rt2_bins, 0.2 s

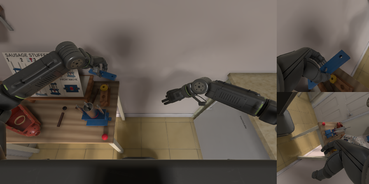R 450 -182 193, 37 2 -93, -31 95 -10, 60, tips 13 3 104, 20 75 106, 5 76 105, -9 34 55, -18 33 50. L 525 178 342, -1 0 -100, -94 35 1, 25, tips 12 -19 105, 20 -56 105, 5 -56 105, -8 -36 47, -18 -35 42. Base. Head 0 57. Camera 124 -1 790, 54 0 -84, 0 -100 0

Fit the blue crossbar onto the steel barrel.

0 128 128 128 128 128 128 65 128 128 128 128 128 128 128 128 128 128 128 128 128 128 128 114 137 120 128 128 136 224 128 128 128 128 128 128 128 128 128 128 128 128 128 128 128 128 128 128 128 128
